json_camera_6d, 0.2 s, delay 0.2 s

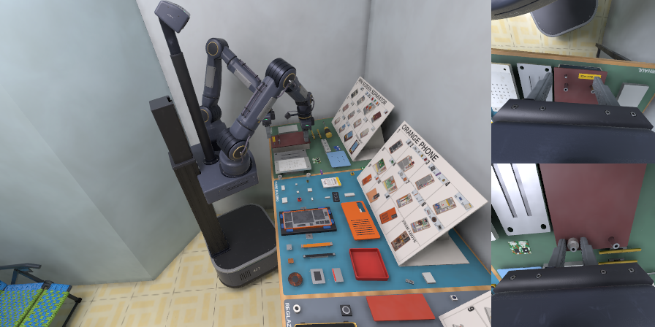R 328 -140 1313, 19 79 58, 4 -59 80, 26. L 125 -171 1319, 19 80 57, 4 -59 81, 72. Base. Camera 766, -19 -80 -57
{"right": {"position": [0.328, -0.140, 1.313], "rotation": [-0.980, 0.132, 0.147, 0.041, -0.593, 0.804], "gripper": 0.026}, "left": {"position": [0.125, -0.171, 1.319], "rotation": [-0.982, 0.129, 0.140, 0.038, -0.587, 0.809], "gripper": 0.072}, "base": [0.000, 0.000, 0.000]}

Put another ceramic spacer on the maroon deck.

{"right": {"position": [0.324, -0.156, 1.301], "rotation": [-0.980, 0.133, 0.147, 0.040, -0.593, 0.804], "gripper": 0.026}, "left": {"position": [0.126, -0.170, 1.319], "rotation": [-0.982, 0.128, 0.140, 0.038, -0.587, 0.808], "gripper": 0.072}, "base": [0.000, 0.000, 0.000]}
